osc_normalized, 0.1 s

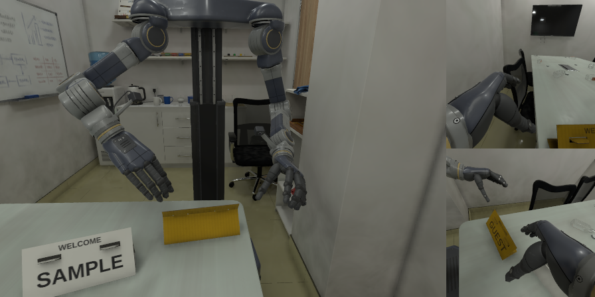R 477 -173 164, -30 21 -93, 73 68 -8, 96, tips 15 -12 123, 21 105 124, 4 106 125, -12 107 122, -28 104 102. L 515 122 118, 51 -56 -65, -86 -34 -37, 96, tips 15 12 123, 21 -106 124, 4 -106 125, -13 -107 122, -28 -104 102. Base. Camera 1019 -70 421, -94 12 -31, 13 99 1

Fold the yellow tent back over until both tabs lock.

[0.000, 0.000, 0.000, 0.000, 0.000, 0.000, -1.00, 0.000, 0.000, 0.000, 0.000, 0.000, 0.000, 0.000, 0.000, 0.000, 0.000, 0.000, 0.000, 0.000, 0.000, 0.000, 0.000, 0.000, 0.000, 0.000, 0.000, 0.000, -1.00, 0.000, 0.000, 0.000, 0.000, 0.000, 0.000, 0.000, 0.000, 0.000, 0.000, 0.000, 0.000, 0.000, 0.000, 0.000, 0.000, 0.000, 0.000]
